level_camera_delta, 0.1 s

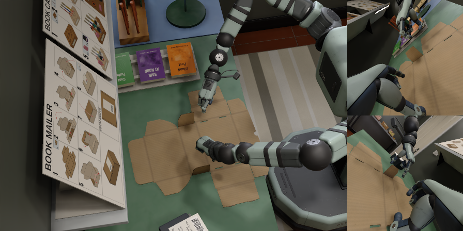R 25 1550 1058, -13 95 -29, -40 -32 -86, 28, tips 13 11 90, 13 68 91, 5 37 63, -9 33 55. L 14 1562 879, -13 98 12, 63 17 -76, 52, tips 13 4 104, 12 -84 105, 5 -36 63, -8 -34 56. Base. Camera 1653, -6 83 55, 100 7 0

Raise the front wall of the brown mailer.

R549502508500502500501t500500500m500500500r500500501 L515502519491515493508t501506499i501496499m500500500r500500500 B500500500
